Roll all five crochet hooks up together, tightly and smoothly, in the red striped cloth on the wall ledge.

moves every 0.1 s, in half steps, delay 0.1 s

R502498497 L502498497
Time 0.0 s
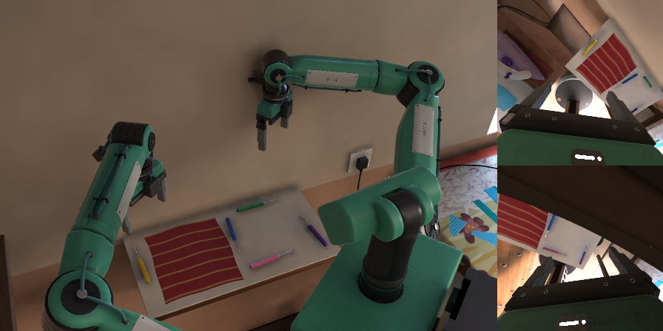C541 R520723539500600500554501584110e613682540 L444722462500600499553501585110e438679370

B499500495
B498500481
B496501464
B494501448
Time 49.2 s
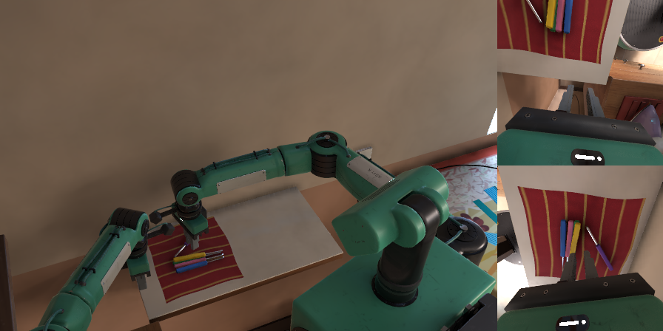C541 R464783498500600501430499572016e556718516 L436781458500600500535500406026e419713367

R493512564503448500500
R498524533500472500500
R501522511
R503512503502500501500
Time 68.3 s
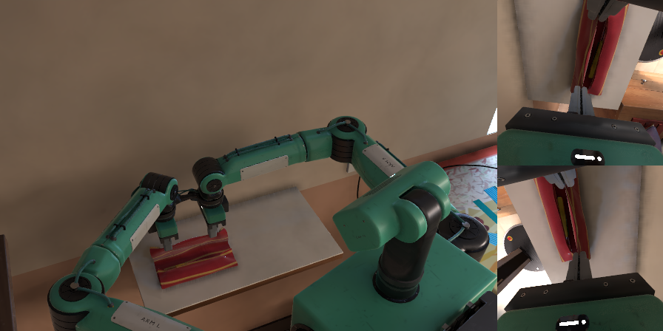C541 R481773490500600500465500594001e568712523 L451776479500600500535500406001e424712389

R531510424e491504495 L528510427
R527524434 L525522437
R524536444 L522534446
R521540450 L517536455
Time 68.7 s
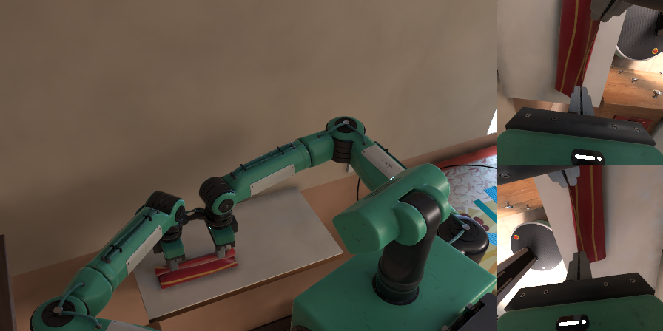C541 R486776475500600500465500594001e566714522 L457779465501600500535500406001e421714379

R519538459 L517532462
R517528467 L513526469
R513524475 L511522475
R511526478 L510526479
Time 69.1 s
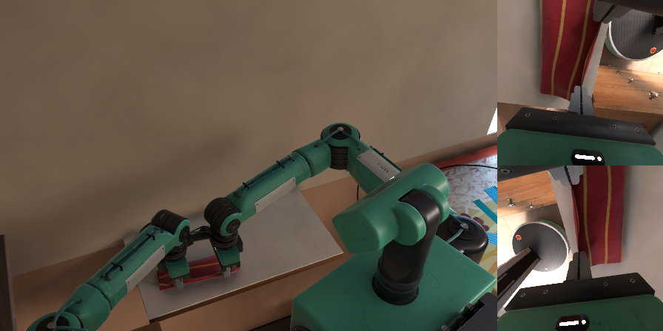C541 R489784467500600500465500594001e564718521 L460786457501600499535499406001e420717374

R508530488 L505528491
R504528498 L503526500
R503518503 L500516503
hold
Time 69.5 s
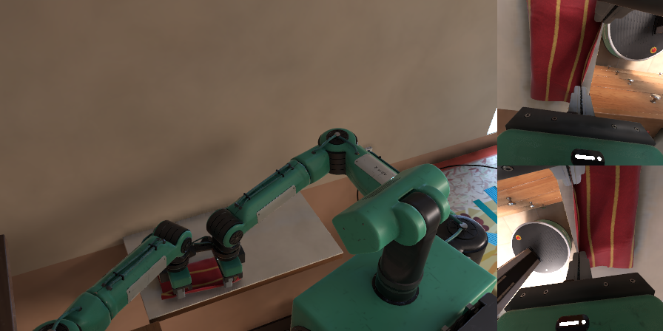C541 R490790465500600500465500594001e564721521 L460791456501600499535499406001e420720374

hold
hold
R503486500500500500540 L501486498499500502540
R502472501500500500540e503484503 L503472500500500500540
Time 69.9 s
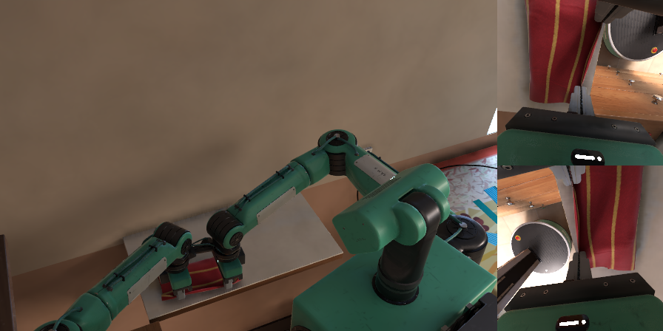C541 R490790465500600500465500594003e564721521 L460792456501600499535499406001e420720374

R494460508498500506540e506474505 L505460510503500497540
R486460517495500512528e518484510 L506460521505500491540e499488504
R470476535493500520500e528506516 L506476542508500481522e504502514
R457492550490500528500e540520521 L507490563510500472500e505512522
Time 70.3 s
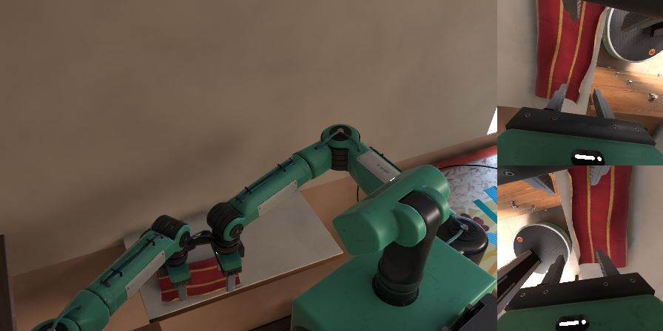C541 R487783467494600497465501594064e567718523 L460784459506600502535500406064e420717374

R449506557490500531500 L509504570512500468500
R451504555490500531500 L507502569513500469500
R462500541492500525500 L506500555511500475500
R477498527496500517500 L506500536509500484500
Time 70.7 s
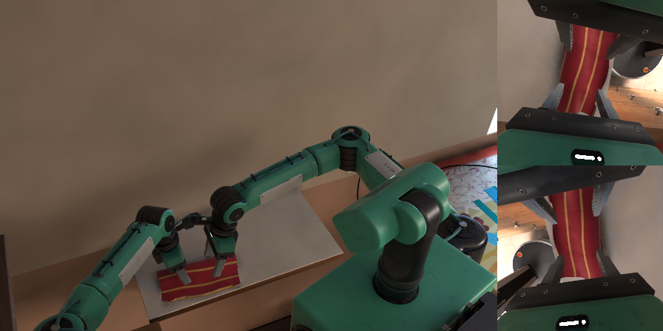C541 R477784479474596490465500594064e575724526 L461785473528596510535499406064e421723379

R490498512498500512500 L503498518
R497498503499500504500
L503496500500500500500
L501498498
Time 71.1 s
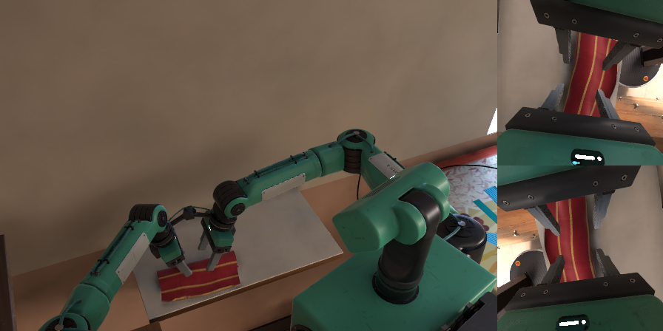C541 R474784482468594488465500594064e577725527 L462785477532594512535500406064e421725380

hold
R503500500 L503500500
R503508500 L503508500
R503518500 L503518500
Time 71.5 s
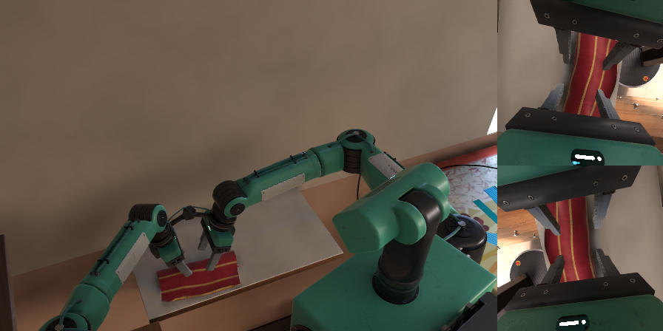C541 R474784482468594488465500594064e577726527 L462785477532594512535500406064e421725380

R503528500 L501528498
R503532500 L503532500
R503530500 L503530500
R501524498 L503522500
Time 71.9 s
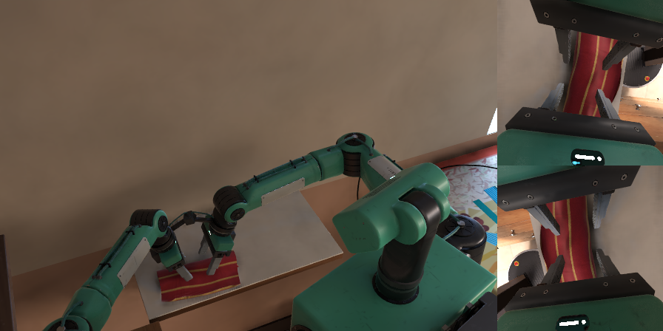C541 R475790482468594488465500594064e577729526 L462792477533594512535500406064e422728381

R501512498 L501512498
L501504498
R503498500
Re496494499
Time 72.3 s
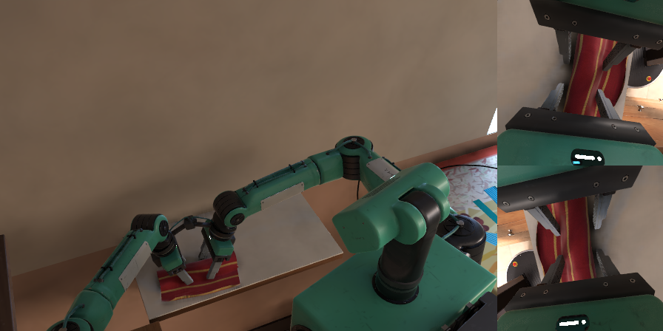C541 R474793482468594488465500594064e577731526 L462794477532594512535500406064e422729381

hold
hold
hold
R503498500500500500469 L503498500500500500469
